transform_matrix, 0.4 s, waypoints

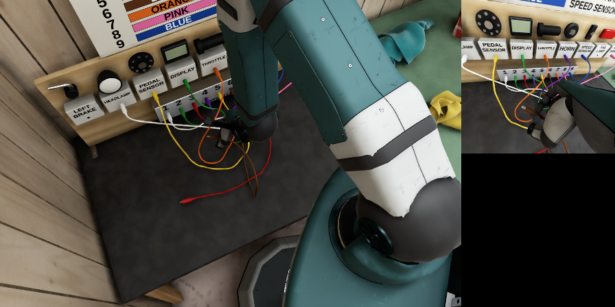R 413 -192 196, 37 35 -86, 21 -93 -29, 1, tips 18 34 107, 19 55 109, 7 45 63. Base. Camera 188 181 990, 21 -39 -90, -92 -39 -4
matrix: 0.903 0.212 0.373 0.413 0.076 -0.934 0.348 -0.192 0.422 -0.286 -0.860 0.196; gripper: 0.001; thumb: 0.018 0.034 0.107; index: 0.019 0.055 0.109; middle: 0.007 0.045 0.063
base: 0.000 0.000 0.000

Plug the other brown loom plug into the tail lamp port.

matrix: 0.866 -0.193 0.462 0.359 -0.340 -0.904 0.260 -0.332 0.367 -0.382 -0.848 0.210; gripper: 0.000; thumb: 0.020 0.052 0.095; index: 0.023 0.034 0.094
